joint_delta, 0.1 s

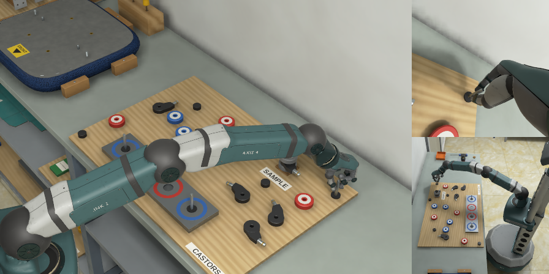R joints -2 63 39 41 0, 847 45 53, 0 0 -100, 100 4 0, 1, tips 15 35 124, 16 57 126, 6 44 74. Torso joints 478. Base. Camera 174 -992 1264, 22 72 -66, 96 -29 0

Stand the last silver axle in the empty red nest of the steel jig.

R500500500500500499t500502500i501495500m500500500 B500500500
